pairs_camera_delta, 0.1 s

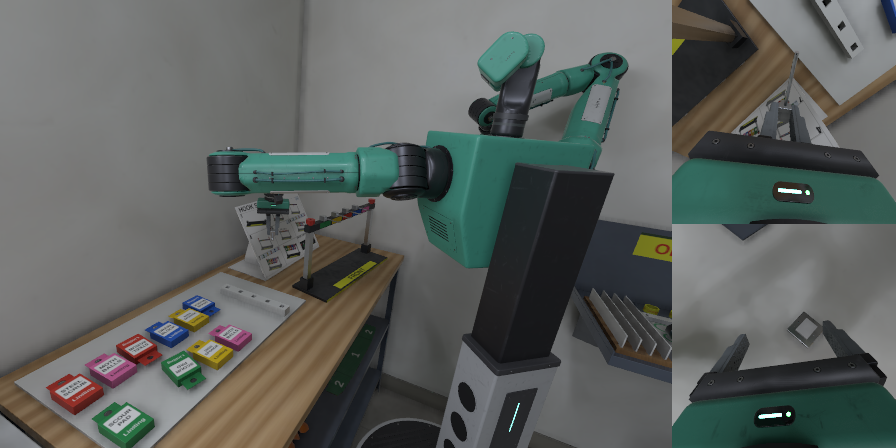R 605 -263 1139, 64 46 62, -73 62 29, 110. L -232 27 1157, -9 95 31, -98 -3 -19, 17. Base. Camera 608, 9 -95 -31

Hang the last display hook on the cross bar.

R: position x=+0 y=+0 z=+0 rotation rx=+0.1 ry=+0.0 rz=+0.1 | L: position x=+34 y=-34 z=+27 rotation rx=+0.7 ry=-7.5 rz=-2.5 grip=-17 | base forward=+0 left=+0 turn_left=+0.0
